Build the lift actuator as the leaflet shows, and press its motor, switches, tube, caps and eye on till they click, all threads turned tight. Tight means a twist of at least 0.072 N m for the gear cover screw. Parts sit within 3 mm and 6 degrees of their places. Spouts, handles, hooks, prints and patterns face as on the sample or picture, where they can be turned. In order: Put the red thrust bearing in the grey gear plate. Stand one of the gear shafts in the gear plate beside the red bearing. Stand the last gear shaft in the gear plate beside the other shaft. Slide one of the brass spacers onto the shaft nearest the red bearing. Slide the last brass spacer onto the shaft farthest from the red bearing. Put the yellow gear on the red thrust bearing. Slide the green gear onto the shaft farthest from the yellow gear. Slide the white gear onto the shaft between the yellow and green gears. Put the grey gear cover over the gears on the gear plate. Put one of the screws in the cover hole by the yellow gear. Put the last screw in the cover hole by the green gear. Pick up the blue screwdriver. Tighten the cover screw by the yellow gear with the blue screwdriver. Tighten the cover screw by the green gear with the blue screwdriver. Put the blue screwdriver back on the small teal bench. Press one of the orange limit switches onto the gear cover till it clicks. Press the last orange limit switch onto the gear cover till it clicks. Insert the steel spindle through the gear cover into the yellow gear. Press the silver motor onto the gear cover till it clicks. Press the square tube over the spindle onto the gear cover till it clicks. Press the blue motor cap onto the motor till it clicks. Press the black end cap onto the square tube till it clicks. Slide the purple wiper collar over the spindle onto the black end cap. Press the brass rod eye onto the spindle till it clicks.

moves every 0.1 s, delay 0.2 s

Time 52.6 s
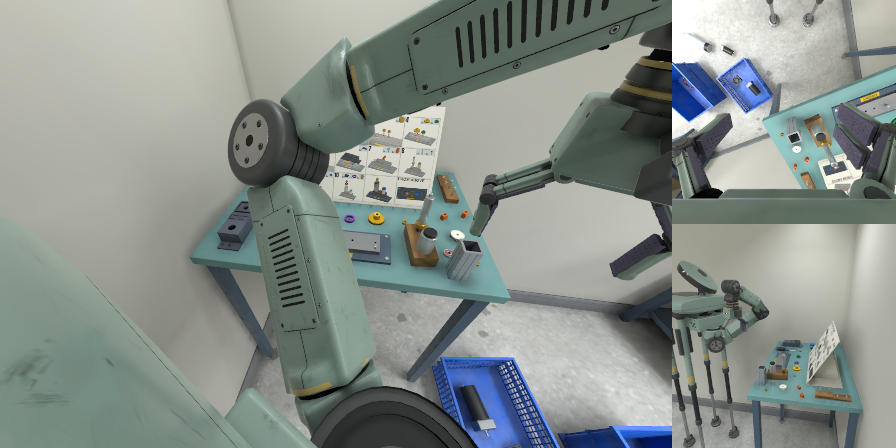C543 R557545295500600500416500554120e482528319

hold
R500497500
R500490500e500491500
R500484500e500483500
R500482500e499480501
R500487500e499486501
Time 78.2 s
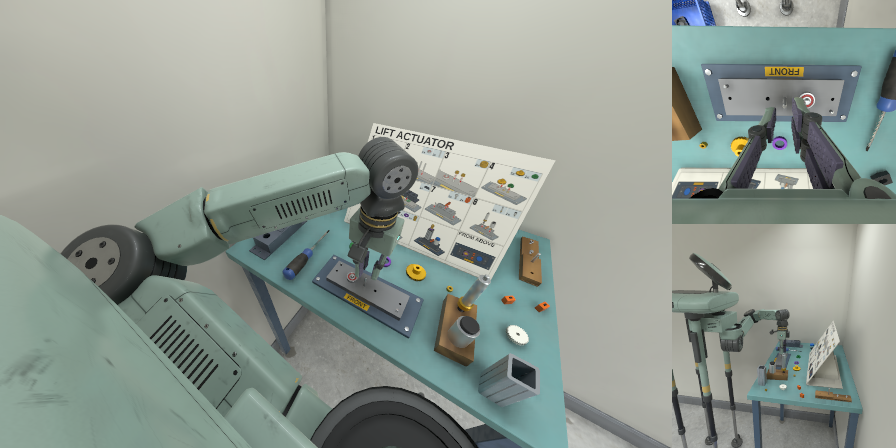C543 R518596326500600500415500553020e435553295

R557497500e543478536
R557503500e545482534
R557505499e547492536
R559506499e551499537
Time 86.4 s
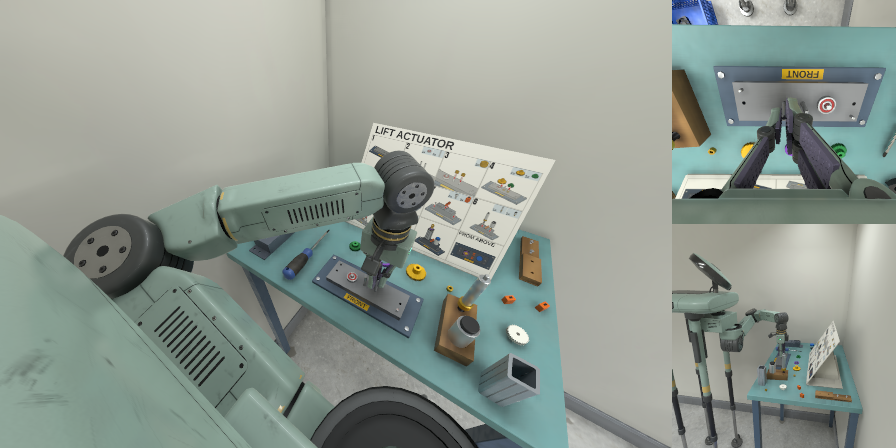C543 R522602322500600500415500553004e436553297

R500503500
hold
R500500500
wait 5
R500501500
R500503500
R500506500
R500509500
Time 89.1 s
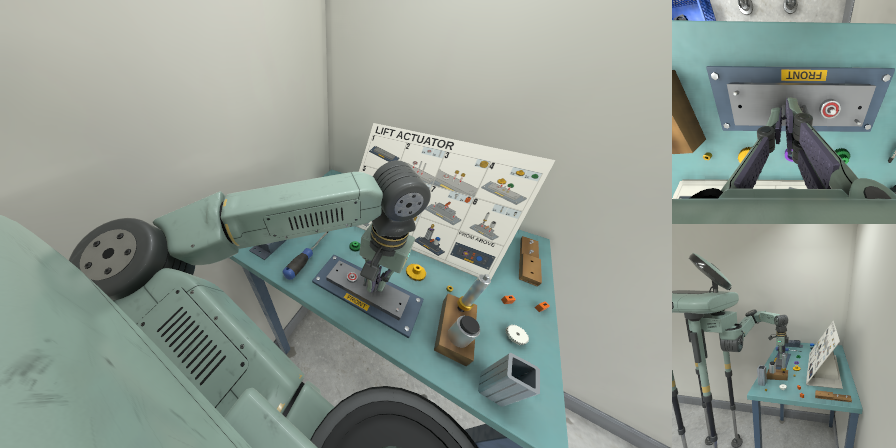C543 R522606322500600500415500553004e436556298

hold
hold
hold
hold
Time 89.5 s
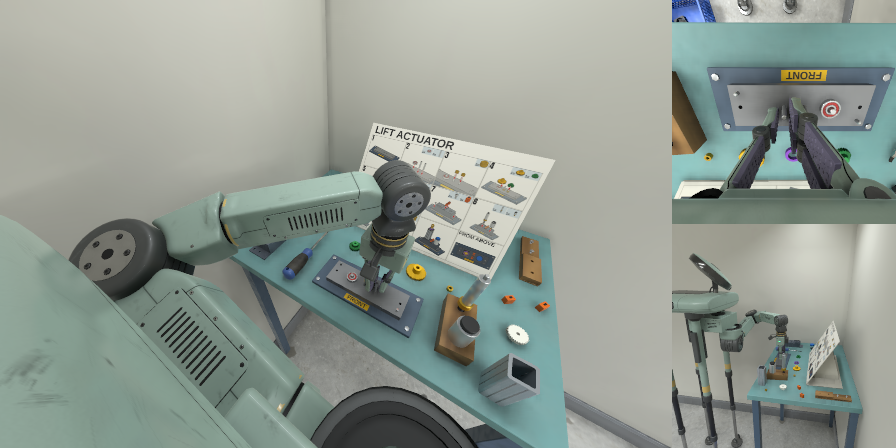C543 R522606322500600500416500554013e436556297

hold
R500488500500500500503
R501475499
R506462496
R513456491499499500500e512472503
R525461482499498500500
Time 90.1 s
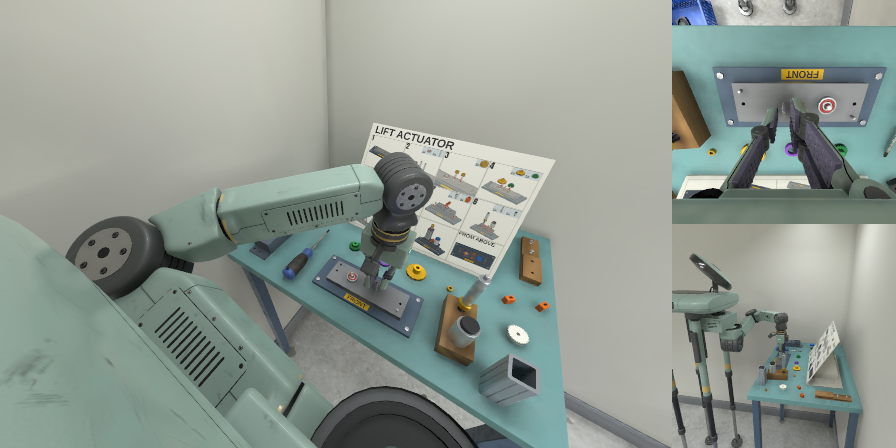C543 R522601322500600501416500554016e436553297

R537472474500497500500
R544481469500496500500e534476524
R546484467499496500500e539481529
R546485467499496499500e544486531
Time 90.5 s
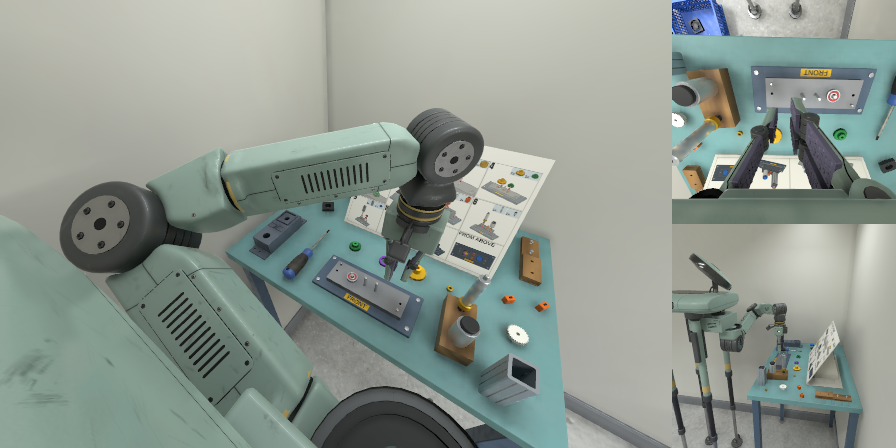C543 R532585315500600500414500552016e444541301

R545486468499497499500e550494535
R544486468500497499500e554496533
R545486468500496500500e559495530
R545487468499496500500e562494524
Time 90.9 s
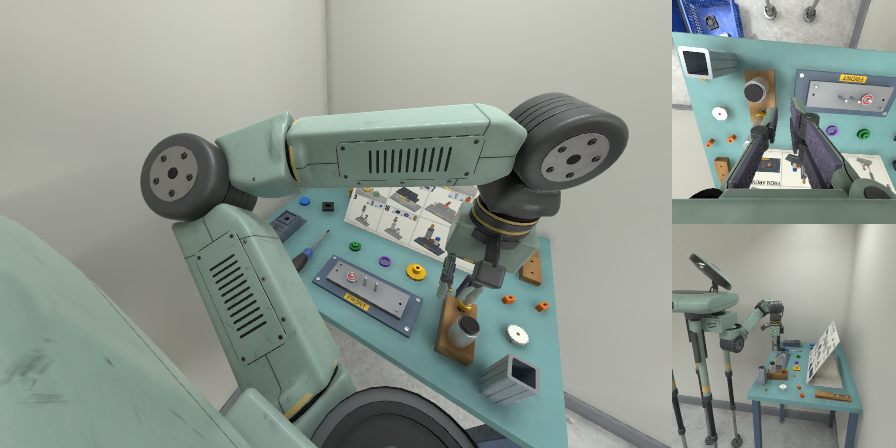C543 R550579302500600500412500547016e462535313

R546489467499496499500e568500523
R546498468500496499500e567503518
R543510470500496499500e564508514
R536527474e551511510
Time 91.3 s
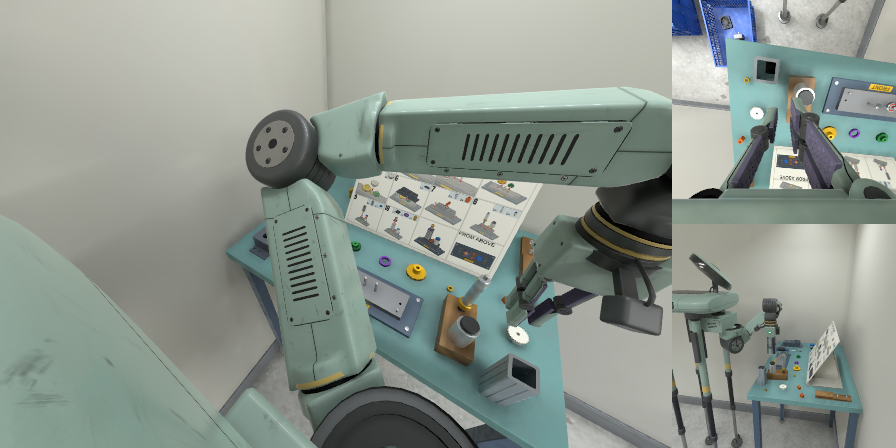C543 R569573288500600500409500542016e489533324

R526541481499499499500e538522511
R514551490e526533513
R507555496e514534513
R502550499500500499500
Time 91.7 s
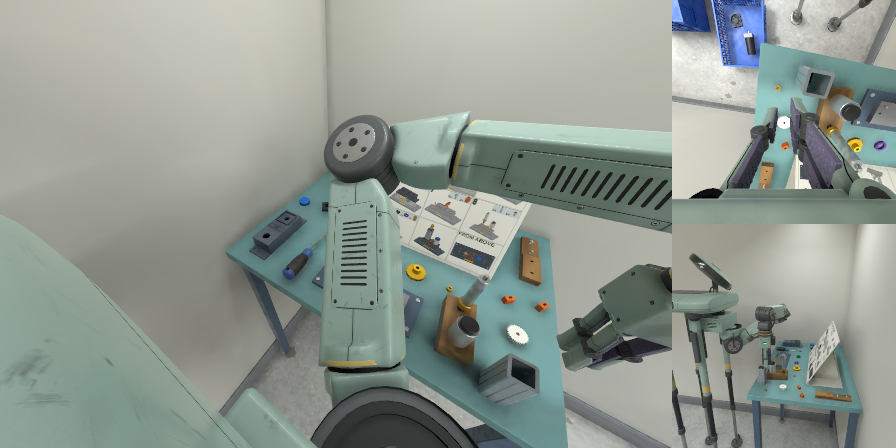C543 R584583277500600500408500539016e511537328

R500542499
R499532500
R500523500
R500513500
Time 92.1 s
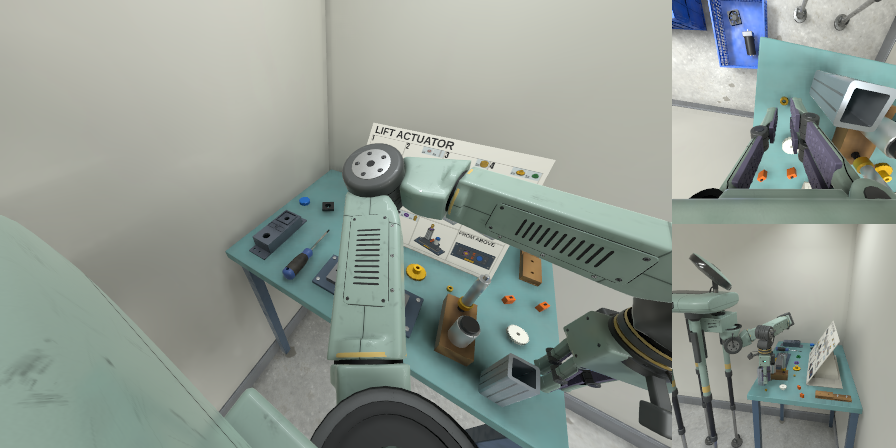C543 R586603276500600500408500538016e516548333

hold
hold
hold
hold
